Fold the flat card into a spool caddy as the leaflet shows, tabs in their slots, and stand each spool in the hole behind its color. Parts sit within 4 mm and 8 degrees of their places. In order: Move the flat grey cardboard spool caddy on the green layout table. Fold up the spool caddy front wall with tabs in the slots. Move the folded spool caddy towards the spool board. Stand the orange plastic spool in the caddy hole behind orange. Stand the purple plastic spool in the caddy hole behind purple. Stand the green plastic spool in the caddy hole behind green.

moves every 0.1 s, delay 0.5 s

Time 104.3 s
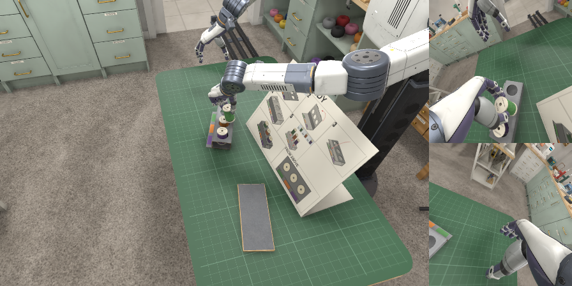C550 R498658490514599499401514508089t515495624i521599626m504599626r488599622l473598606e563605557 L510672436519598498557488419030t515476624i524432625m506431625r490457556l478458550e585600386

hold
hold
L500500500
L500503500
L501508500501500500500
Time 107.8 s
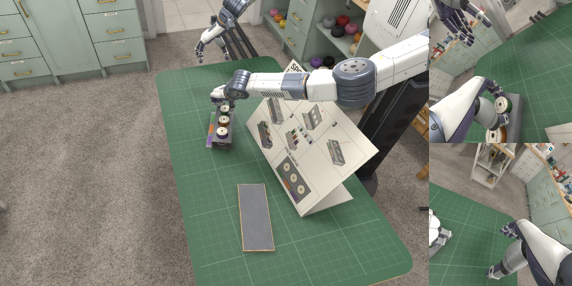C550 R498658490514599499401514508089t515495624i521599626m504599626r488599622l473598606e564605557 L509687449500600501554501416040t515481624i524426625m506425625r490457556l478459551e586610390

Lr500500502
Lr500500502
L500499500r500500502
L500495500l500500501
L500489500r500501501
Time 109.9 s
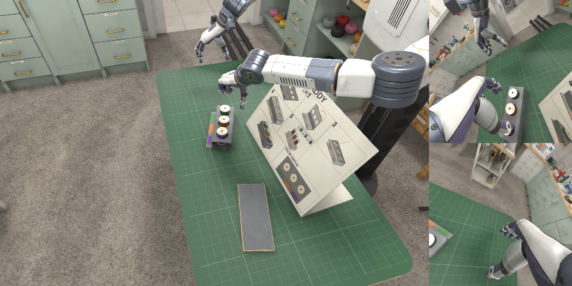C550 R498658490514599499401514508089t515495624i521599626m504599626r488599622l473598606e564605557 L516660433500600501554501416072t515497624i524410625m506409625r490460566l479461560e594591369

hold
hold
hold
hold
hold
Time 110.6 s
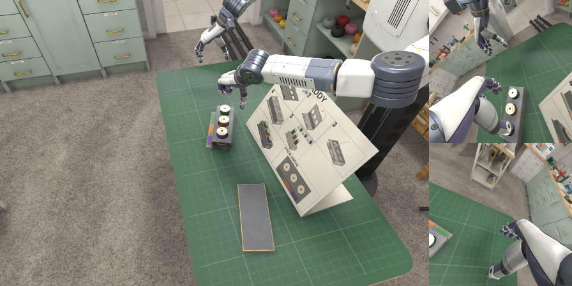C550 R498658490514599499401514508089t515495624i521599626m504599626r488599622l473598606e564605557 L516660433500600501554501416072t515497624i524410625m506409625r490460566l479461560e594592369

done
